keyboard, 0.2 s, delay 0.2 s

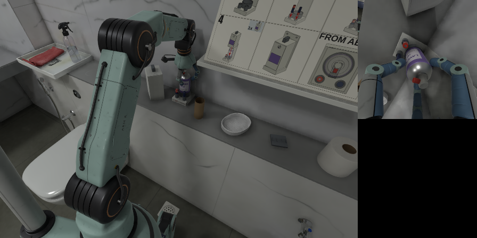R 31 520 795, 6 98 18, 52 -18 84, 56, tips 0 -36 146, 33 19 147, -29 17 146. Base. Camera 642, 0 71 70, 100 0 0

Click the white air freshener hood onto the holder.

> z50 index -4 -2 1
